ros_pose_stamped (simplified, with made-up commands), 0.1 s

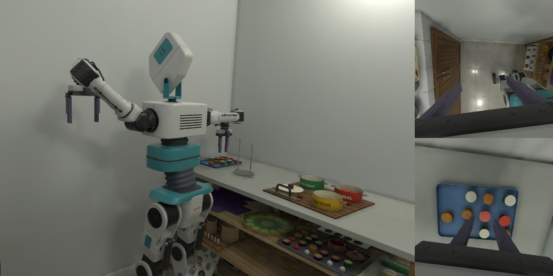R 234 -744 95, 0 0 -100, -22 -97 0, 53. L 330 340 362, 0 0 -100, 0 -100 0, 128. Base. Camera -1024 1128 527, 60 -79 -15, -79 -61 6
right_pose: {position: {x: 0.2343, y: -0.7436, z: 0.0950}, orientation: {x: -0.994, y: 0.112, z: -0.002, w: 0.000}}
right_gripper: {position: 0.0532}
left_pose: {position: {x: 0.3304, y: 0.3400, z: 0.3619}, orientation: {x: 1.000, y: 0.000, z: 0.000, w: 0.000}}
left_gripper: {position: 0.1280}
base: {forward: 0.0000, left: 0.0000, turn_left: 0.000}

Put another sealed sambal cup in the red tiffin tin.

right_pose: {position: {x: 0.2339, y: -0.7458, z: 0.0660}, orientation: {x: -0.993, y: 0.117, z: -0.002, w: 0.000}}
left_pose: {position: {x: 0.3303, y: 0.3396, z: 0.3621}, orientation: {x: 1.000, y: 0.000, z: 0.000, w: 0.000}}
